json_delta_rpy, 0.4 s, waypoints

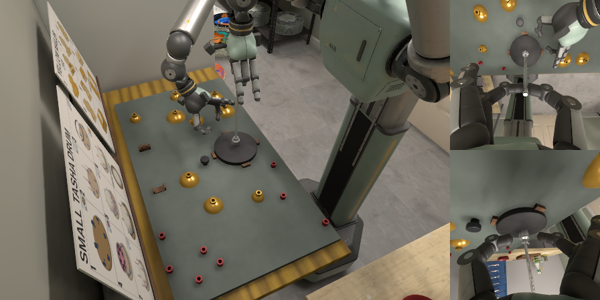R 503 -101 967, -43 36 -83, -76 -64 12, 37, tips 0 -28 129, 23 103 129, 0 27 131, -23 102 129. L 450 -33 1180, 0 0 -100, -4 -100 0, 2, tips 0 11 129, 23 -82 144, 0 -9 130, -23 -84 143. Base. Camera 731 629 1680, -23 -63 -74, -94 34 0

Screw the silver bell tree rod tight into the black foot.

{"right": {"position": {"x": 0.4, "y": 0.1, "z": -0.4}, "thumb": {"thumb_x": 0.0, "thumb_y": 0.1, "thumb_z": -0.7}, "index": {"index_x": 0.0, "index_y": -0.3, "index_z": -0.6}, "middle": {"middle_x": 0.0, "middle_y": 0.4, "middle_z": 0.0}, "ring": {"ring_x": 0.0, "ring_y": 0.3, "ring_z": 0.5}}, "left": {"position": {"x": 2.1, "y": 0.2, "z": 0.2}, "rotation": {"roll": -0.3, "pitch": 0.2, "yaw": -51.0}, "grip": 0.00, "thumb": {"thumb_x": 0.0, "thumb_y": -12.7, "thumb_z": -8.9}, "index": {"index_x": 0.0, "index_y": 0.4, "index_z": 0.2}, "middle": {"middle_x": 0.0, "middle_y": 22.0, "middle_z": -15.3}, "ring": {"ring_x": 0.0, "ring_y": -4.5, "ring_z": -3.1}}, "base": {"forward": 0.2, "left": 0.2, "turn_left": 0.0}}
